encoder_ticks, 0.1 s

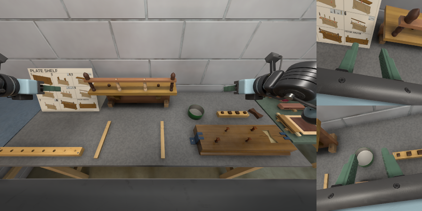R joints 80 72 -53 129 -126 72 51, 507 -322 1116, 74 6 -67, 8 -100 0, 46. L joints 118 90 -95 117 -109 52 30, 505 461 1116, 74 -5 -67, -7 -100 0, 41. Torso joints 479. Base. Head 0 47. Camera 142 0 1400, 68 0 -73, 0 -100 0
2964,2868,1440,3516,620,2869,2633,46,3389,3070,968,3378,811,2639,2387,41,479,0,0,2048,2048,2583

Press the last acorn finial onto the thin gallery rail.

2963,2867,1439,3516,619,2869,2633,46,3387,3076,967,3379,813,2632,2378,41,479,0,0,2048,2048,2583
